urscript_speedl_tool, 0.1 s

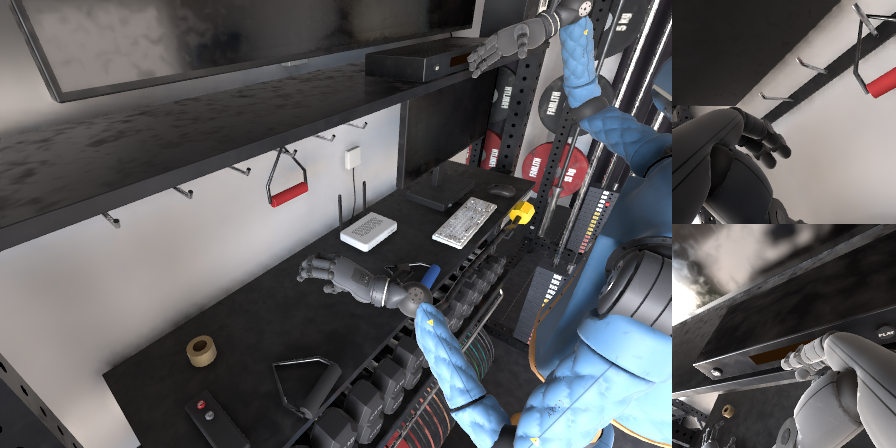R 378 128 910, -57 44 -69, -68 22 70, 96, tips 17 -13 122, 29 106 124, 6 107 125, -18 107 121. L -63 529 602, -77 52 37, 55 83 -1, 66, tips 17 -5 123, 27 -87 125, 6 -88 125, -16 -88 121. Camera 722, -2 54 84, 100 4 0

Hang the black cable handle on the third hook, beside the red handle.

speedl(in_tool([0.000, 0.000, 0.000, 0.00, 0.00, 0.00]), a=5) # right
rq_move(0) # right
set_thumb([0.000, 0.000, 0.000]) # right
set_index([0.000, 0.000, 0.000]) # right
set_middle([0.000, 0.000, 0.000]) # right
set_ring([0.000, 0.000, 0.000]) # right
speedl(in_tool([-0.158, 0.072, -0.012, -0.60, -0.27, 0.22]), a=5) # left
rq_move(80) # left
set_thumb([0.000, 0.000, 0.000]) # left
set_index([0.000, 0.000, 0.000]) # left
set_middle([0.000, 0.000, 0.000]) # left
set_ring([0.000, 0.000, 0.000]) # left
